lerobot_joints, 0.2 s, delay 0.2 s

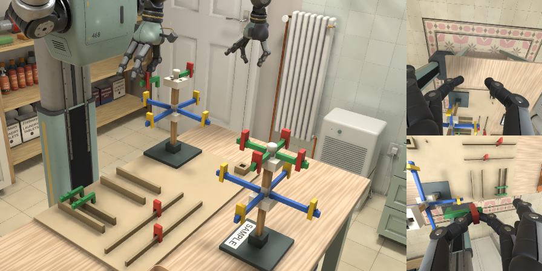R joints 144 17 -116 123 -70 40 -84, 400 -109 359, 3 -21 -98, 0 -98 21, 4, tips 0 -9 142, 23 78 145, 0 12 146, -23 86 142. L joints 145 56 -144 107 -78 25 -50, 478 404 296, -1 -1 -100, 100 1 -1, 39, tips 0 29 145, 23 -102 129, 0 -27 147, -23 -103 129. Torso joints 820. Base. Camera 1214 -1026 795, -49 74 -46, 82 57 6
{"right_j1.pos": 144.1, "right_j2.pos": 17.1, "right_j3.pos": -115.6, "right_j4.pos": 122.7, "right_j5.pos": -69.9, "right_j6.pos": 39.7, "right_j7.pos": -83.9, "right_grip.pos": 3, "right_thumb_x.pos": 0.0, "right_thumb_y.pos": -9.3, "right_thumb_z.pos": 142.0, "right_index_x.pos": 23.0, "right_index_y.pos": 77.7, "right_index_z.pos": 144.6, "right_middle_x.pos": 0.0, "right_middle_y.pos": 12.3, "right_middle_z.pos": 145.5, "right_ring_x.pos": -23.0, "right_ring_y.pos": 86.0, "right_ring_z.pos": 141.8, "left_j1.pos": 145.1, "left_j2.pos": 55.8, "left_j3.pos": -144.0, "left_j4.pos": 107.0, "left_j5.pos": -77.7, "left_j6.pos": 25.4, "left_j7.pos": -49.6, "left_grip.pos": 31, "left_thumb_x.pos": 0.0, "left_thumb_y.pos": 29.1, "left_thumb_z.pos": 144.7, "left_index_x.pos": 23.0, "left_index_y.pos": -102.3, "left_index_z.pos": 129.2, "left_middle_x.pos": 0.0, "left_middle_y.pos": -27.4, "left_middle_z.pos": 146.6, "left_ring_x.pos": -23.0, "left_ring_y.pos": -102.6, "left_ring_z.pos": 129.2, "t1.pos": 820.3, "forward.pos": 0.0, "left.pos": 0.0, "turn_left.pos": 0.0}

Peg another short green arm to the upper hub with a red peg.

{"right_j1.pos": 142.6, "right_j2.pos": 5.4, "right_j3.pos": -109.0, "right_j4.pos": 114.3, "right_j5.pos": -69.8, "right_j6.pos": 44.1, "right_j7.pos": -78.0, "right_grip.pos": 0, "right_thumb_x.pos": 0.0, "right_thumb_y.pos": 27.0, "right_thumb_z.pos": 114.5, "right_index_x.pos": 23.0, "right_index_y.pos": 78.7, "right_index_z.pos": 144.5, "right_middle_x.pos": 0.0, "right_middle_y.pos": -43.4, "right_middle_z.pos": 91.6, "right_ring_x.pos": -23.0, "right_ring_y.pos": 86.4, "right_ring_z.pos": 141.7, "left_j1.pos": 145.1, "left_j2.pos": 55.7, "left_j3.pos": -143.8, "left_j4.pos": 107.0, "left_j5.pos": -77.7, "left_j6.pos": 25.6, "left_j7.pos": -49.5, "left_grip.pos": 31, "left_thumb_x.pos": 0.0, "left_thumb_y.pos": 29.8, "left_thumb_z.pos": 145.3, "left_index_x.pos": 23.0, "left_index_y.pos": -102.5, "left_index_z.pos": 129.0, "left_middle_x.pos": 0.0, "left_middle_y.pos": -27.8, "left_middle_z.pos": 146.7, "left_ring_x.pos": -23.0, "left_ring_y.pos": -102.6, "left_ring_z.pos": 129.0, "t1.pos": 819.4, "forward.pos": -0.1, "left.pos": 0.1, "turn_left.pos": 0.0}
